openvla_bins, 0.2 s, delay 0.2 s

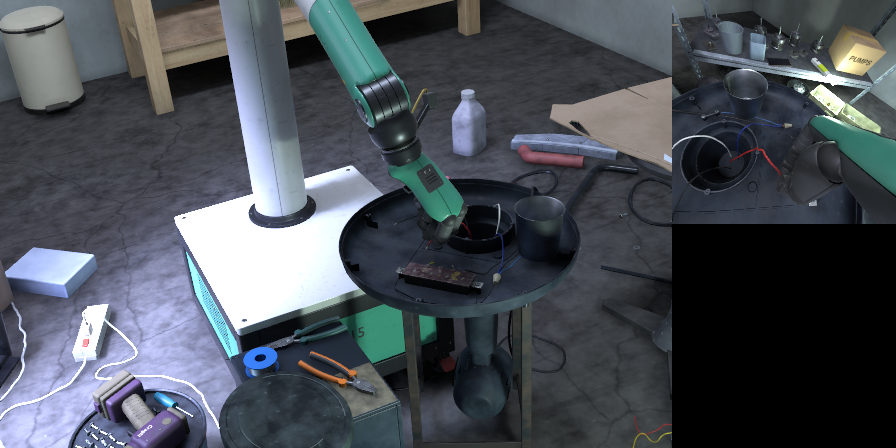R 165 19 1520, -1 62 79, 63 61 -47, 0, tips 21 50 153, 25 68 155, 9 55 80. Camera 1303, -11 -86 -51

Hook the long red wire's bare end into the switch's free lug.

129 132 122 121 125 113 0 128 128 128 128 128 128 128 128 128
